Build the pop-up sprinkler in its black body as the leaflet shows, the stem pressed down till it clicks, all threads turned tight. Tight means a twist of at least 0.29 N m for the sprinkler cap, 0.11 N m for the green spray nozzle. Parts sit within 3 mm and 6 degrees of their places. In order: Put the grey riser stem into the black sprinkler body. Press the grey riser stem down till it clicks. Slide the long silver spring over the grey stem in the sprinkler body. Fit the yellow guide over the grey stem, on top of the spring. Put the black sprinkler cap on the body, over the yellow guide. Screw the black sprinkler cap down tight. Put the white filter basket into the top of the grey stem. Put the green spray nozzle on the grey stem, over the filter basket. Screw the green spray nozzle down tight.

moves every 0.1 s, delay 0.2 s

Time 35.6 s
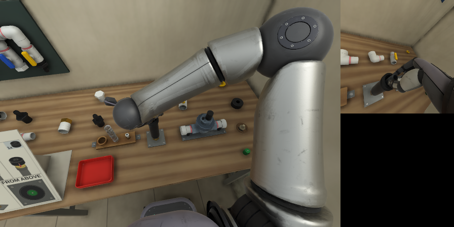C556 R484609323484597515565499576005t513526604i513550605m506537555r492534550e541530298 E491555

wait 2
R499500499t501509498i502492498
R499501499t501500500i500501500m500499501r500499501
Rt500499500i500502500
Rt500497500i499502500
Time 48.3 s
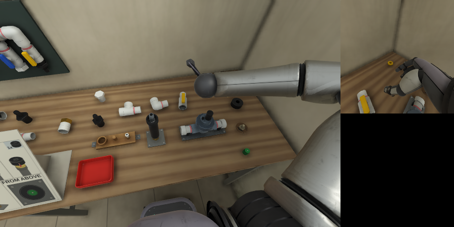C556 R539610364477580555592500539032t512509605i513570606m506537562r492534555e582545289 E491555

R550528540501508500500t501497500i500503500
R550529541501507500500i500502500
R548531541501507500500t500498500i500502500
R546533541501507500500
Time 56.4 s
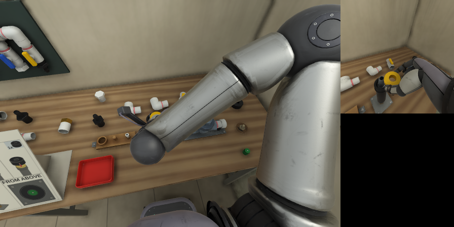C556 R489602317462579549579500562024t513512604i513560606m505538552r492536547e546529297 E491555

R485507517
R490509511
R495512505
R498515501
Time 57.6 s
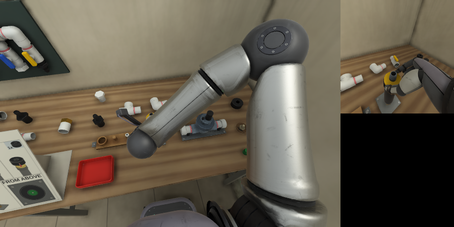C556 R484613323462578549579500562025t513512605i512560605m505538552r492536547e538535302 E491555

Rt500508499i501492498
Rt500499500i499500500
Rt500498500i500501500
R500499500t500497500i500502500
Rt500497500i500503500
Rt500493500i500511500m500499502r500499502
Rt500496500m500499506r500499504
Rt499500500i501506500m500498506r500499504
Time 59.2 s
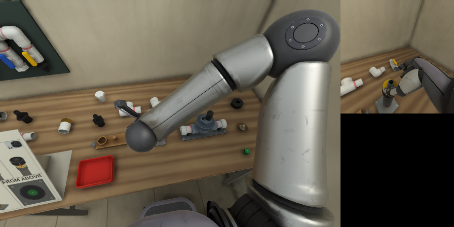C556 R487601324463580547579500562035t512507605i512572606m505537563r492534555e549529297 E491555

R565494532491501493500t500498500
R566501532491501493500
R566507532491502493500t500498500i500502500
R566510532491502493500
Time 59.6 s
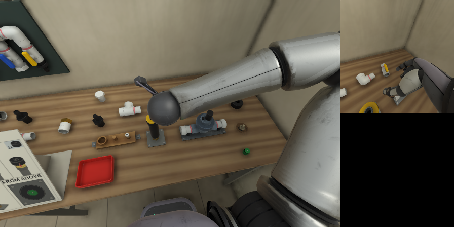C556 R505597333469586540580500561038t512505605i513574606m505537563r492534555e571532290 E491555

R566513532491502493500
R565515532491501493500
R565518531491501493500t500498500i500501500e530527485
R564520531491501492500e524524488
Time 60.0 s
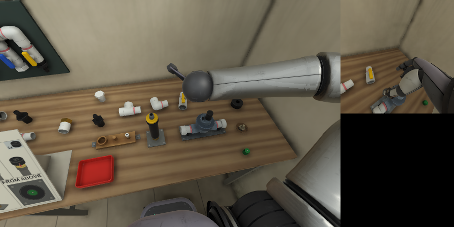C556 R527600343476592532581501559040t512503605i513575606m505537563r492534555e585540283 E491555

R564522531491502492500i500502500e518522492
R564523531491502492500t500499500
R563525531491502493500t500499500i500502500
R563527531491501493500
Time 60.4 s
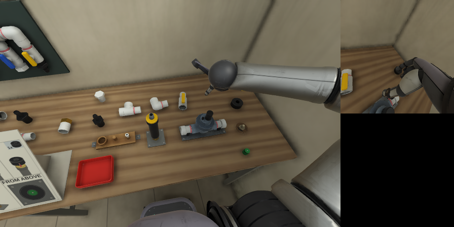C556 R547607352483596522581501558043t512501605i513577606m505537563r492534555e591547280 E491555

R562529530491501493500t500498500i500502500
R560532530491501493500
R558535529491502493500
R554539527492502493500
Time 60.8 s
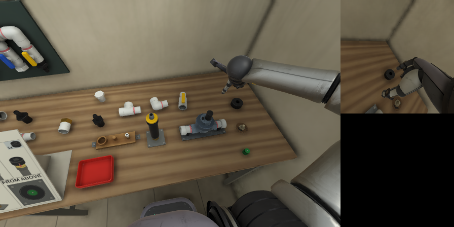C556 R568616362491599512582501557046t512500605i513579606m505537563r492534555e591551282 E491555

R547544524492502493500
R533546516495501494500
R518543509497500496500
R507530503
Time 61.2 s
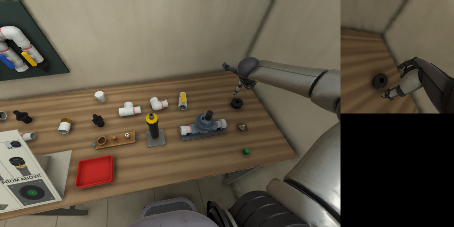C556 R585629370498600502584501555047t512499605i513580606m505537563r492534555e586555290 E491555

R501516500
hold
R499501499
hold
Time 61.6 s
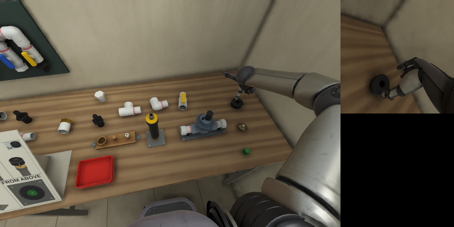C556 R588638371500600500583500555047t512499605i513580606m505537563r492534555e584558293 E491555

hold
R497508498
R495516496
R494524495
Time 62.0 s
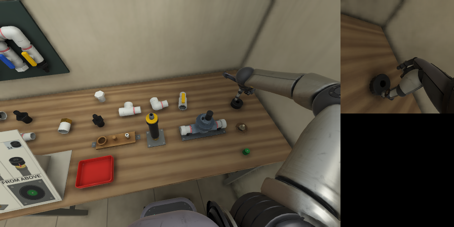C556 R588639372500600500583500555047t512499605i513580606m505537563r492534555e584558293 E491555

R495526495
R496524496
R498520497t500503500i500497500
R498513498t500504500
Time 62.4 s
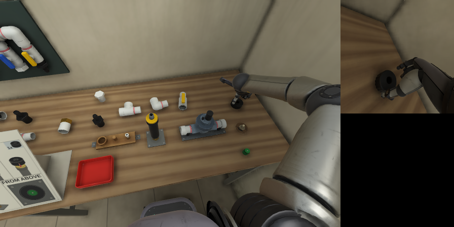C556 R587647370500600500583500555047t512499605i513580606m505537563r492534555e583561295 E491555

R499507499i500497500
Rt500503500i500497500
Rt500503500i500497500
Rt500503500i500497500
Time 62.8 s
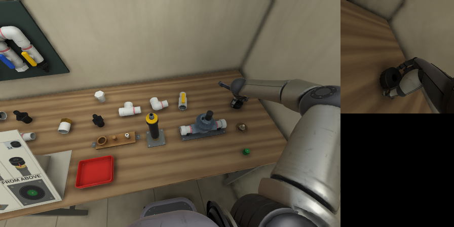C556 R587650370500600500583500555041t512503605i513576606m505537563r492534555e582563296 E491555

Rt500503500i500497500
Rt500503500i500497500
Rt500498500i500501500
Rt500505500i500494500m500500499r500500499
Rt501514499i501486499m500500497r500500497
Rt501521498i501480498
Rm500500497
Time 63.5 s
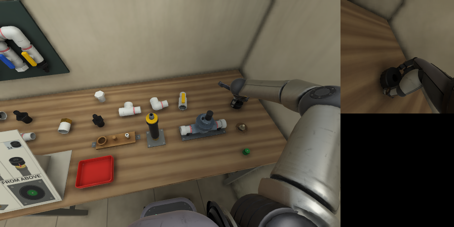C556 R587650370500600500583500555035t512506605i513571606m505537562r492534554e582563296 E491555

Rt501521497i502479497m500500497r500500498
Rr500500498
Rm500500497r500500498
Rr500500498
hold
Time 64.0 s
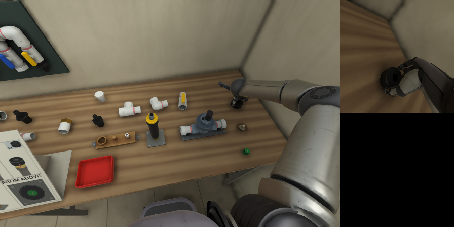C556 R587650370500600500583500555034t512508605i513571605m506537558r492534551e582563296 E491555

R499498498m500500498r500500498
hold
hold
R500499499m500501498r500501499
hold
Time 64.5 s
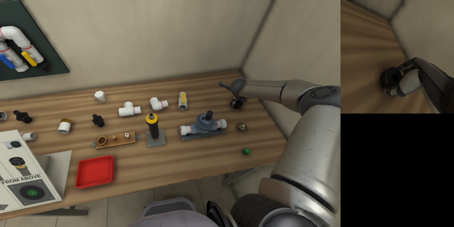C556 R586650370500600500583500555034t512508604i513571605m506537554r492534549e582563296 E491555

R500493499
R499482499
R494468498500496500500r500501499e512489487
R486456495500487500500e518483479
R475449491500479500500
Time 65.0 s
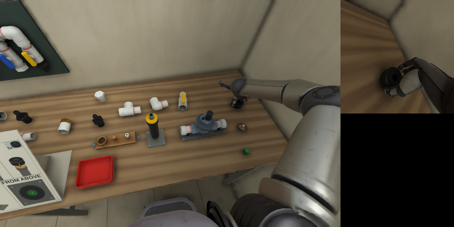C556 R587648370500600500583500555034t512508604i513571605m506538553r492535548e583561294 E491555

R464448487500473500500
R454450483500470500500
R448454481500468500500
R444458480500468500500
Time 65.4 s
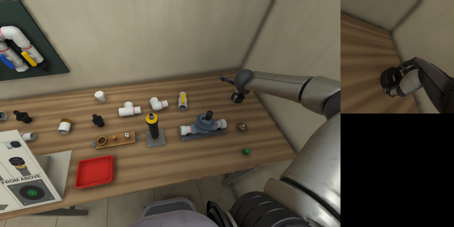C556 R579632368500600500569500572034t512508604i513571605m506538553r492536547e590555286 E491555

R441462479500468500500
R439465479500468500500
R438468478500467500500e503492491
R438470477500467500500e500492495
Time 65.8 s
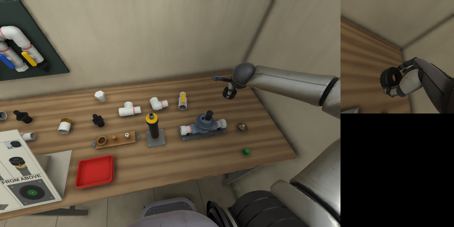C556 R562620362500600501541499591034t512508604i513571605m506538553r492536547e593551280 E491555

R437472477500468500500e497490498
R437473476500468500500e494488501
R436475475500468500500
R436477475500468500500
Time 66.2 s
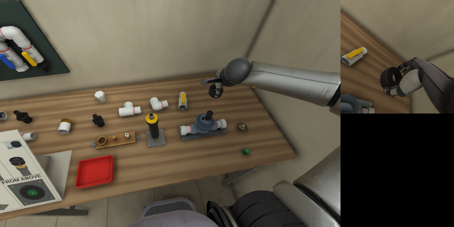C556 R542610355500600501506499600034t512508604i513571605m506538553r492536547e592548279 E491555

R435479474500468500500
R435481473499468500500
R435483471499468500500
R435486470500467500500
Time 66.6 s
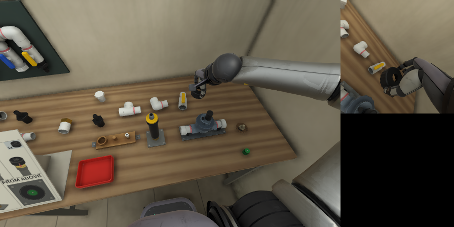C556 R522603347500600501471499596034t512508604i513571605m506538553r492536547e587542281 E491555

R436489468500467500500
R440494468500470501500
R448499468500474501500t502521497
R462502474500481501500
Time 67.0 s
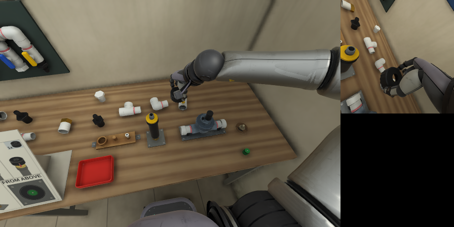C556 R502599338501600501439500580034t512508604i513571605m506538553r492536547e580537286 E491555

R477503483
hold
hold
hold
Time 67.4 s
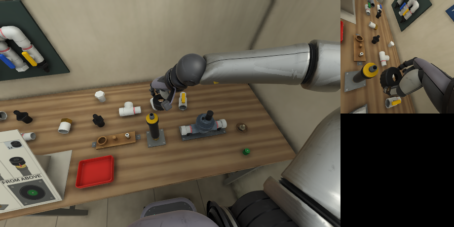C556 R491599331500600501425500566034t513508604i513571605m506538553r492536547e576536289 E491555

R499499499
hold
R495500495
R488501486
R482503480
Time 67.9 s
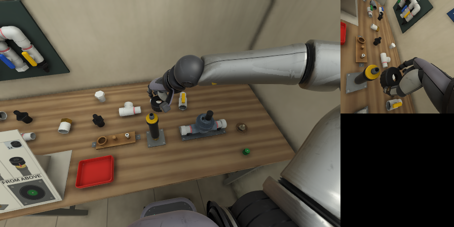C556 R490600330500600500424499566034t513508604i513571605m506538553r492536547e575536289 E491555

R480504477
R483507480
R489509487
R494512493
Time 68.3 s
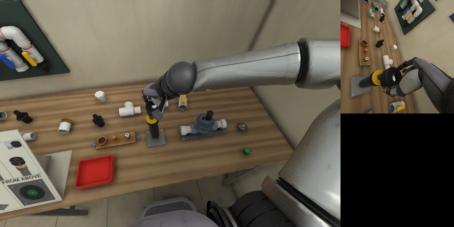C556 R485601324500600501425500566034t513508604i513571605m506538553r492536547e571533290 E491555

R497516497
R498518498
R499520499
R499516499
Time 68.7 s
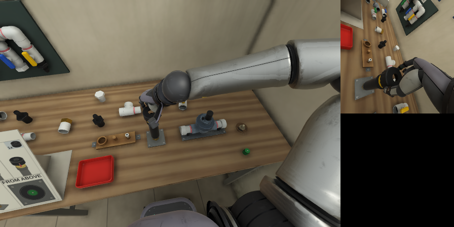C556 R483606322500600501425499566034t513508604i513571605m506538553r492536547e569534292 E491555

R499511499
hold
hold
hold
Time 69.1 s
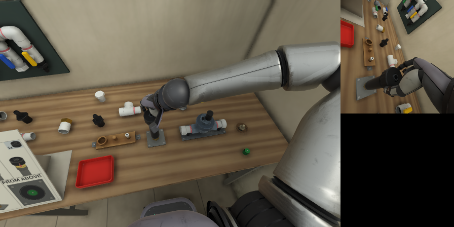C556 R483610322500600501425499566034t513508604i513571605m506538553r492536547e568535293 E491555

hold
R500500499500511499500
R500500499500525500500e488496504
R499500499500543500500
R499500500500558500500t503519498
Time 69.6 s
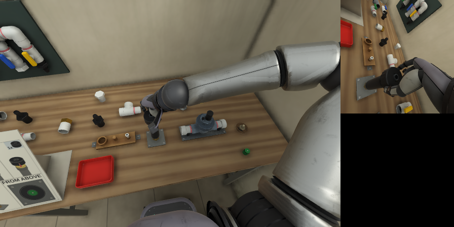C556 R483610322500600500431500572034t512509604i513572605m506538553r492536547e567534294 E491555

R499500500500568500500
R499500500501573500500
R499500499502575500500
R499500499502575500500
